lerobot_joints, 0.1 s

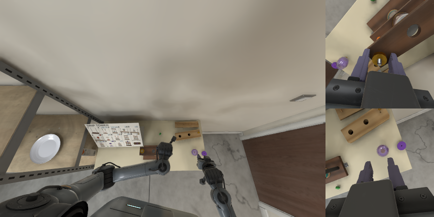R joints -42 22 -11 124 2 -55 23, 267 -250 268, 42 0 -91, 0 -100 0, 33. L joints 5 9 -69 99 71 -97 139, 259 5 262, 1 0 -100, 64 77 0, 42. Torso joints 733. Base. Head 11 66. Camera 218 11 1083, 40 8 -91, 19 -98 0
{"right_j1.pos": -41.6, "right_j2.pos": 22.5, "right_j3.pos": -11.0, "right_j4.pos": 123.9, "right_j5.pos": 2.3, "right_j6.pos": -55.5, "right_j7.pos": 22.8, "right_grip.pos": 35, "left_j1.pos": 4.6, "left_j2.pos": 8.8, "left_j3.pos": -69.5, "left_j4.pos": 99.2, "left_j5.pos": 71.4, "left_j6.pos": -97.4, "left_j7.pos": 138.6, "left_grip.pos": 44, "t1.pos": 733.2, "forward.pos": 0.0, "left.pos": 0.0, "turn_left.pos": 0.0, "pan.pos": 11.1, "tilt.pos": 65.9}

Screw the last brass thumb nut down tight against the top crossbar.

{"right_j1.pos": -41.6, "right_j2.pos": 22.5, "right_j3.pos": -11.0, "right_j4.pos": 123.9, "right_j5.pos": 2.4, "right_j6.pos": -55.5, "right_j7.pos": 22.8, "right_grip.pos": 35, "left_j1.pos": 4.6, "left_j2.pos": 8.7, "left_j3.pos": -69.4, "left_j4.pos": 99.1, "left_j5.pos": 71.3, "left_j6.pos": -97.4, "left_j7.pos": 138.5, "left_grip.pos": 2, "t1.pos": 733.2, "forward.pos": 0.0, "left.pos": -0.2, "turn_left.pos": 0.0, "pan.pos": 11.0, "tilt.pos": 65.9}
